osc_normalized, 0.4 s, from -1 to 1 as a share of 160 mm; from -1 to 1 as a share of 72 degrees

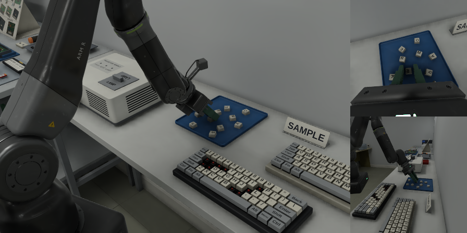R 578 -137 27, 55 -31 -78, -49 -87 0, 26. Camera -225 -534 573, 72 46 -52, 49 -87 -10

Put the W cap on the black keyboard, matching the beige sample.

[0.002, 0.003, 0.002, 0.000, 0.000, 0.000, 1.00]
